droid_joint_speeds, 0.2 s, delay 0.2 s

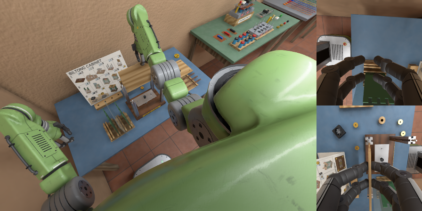R joints 10 37 43 30 124 143 -67, 645 -298 1111, -1 1 -100, -100 -1 1, 0, tips 18 -5 145, 18 8 145, -18 8 145, -18 -6 145. L joints 8 -30 91 50 122 145 -63, 460 253 1055, 0 0 -100, 100 6 0, 15, tips 18 15 147, 18 -16 147, -18 -15 146, -18 15 146. Torso joints 836. Base. Camera 89 -37 1664, 39 -26 -88, -56 -83 0

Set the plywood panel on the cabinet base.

[0.00, 0.00, -0.51, 0.18, 0.38, -0.57, 0.38, 1.00, 0.000, 0.000, 0.000, 0.000, 0.000, 0.000, 0.000, 0.000, 0.000, 0.000, 0.000, 0.000, 0.00, 0.00, 0.00, 0.00, 0.00, 0.00, 0.00, 0.88, 0.000, 0.000, 0.000, 0.000, 0.000, 0.000, 0.000, 0.000, 0.000, 0.000, 0.000, 0.000, 0.000, 0.000, 0.000, 0.00]
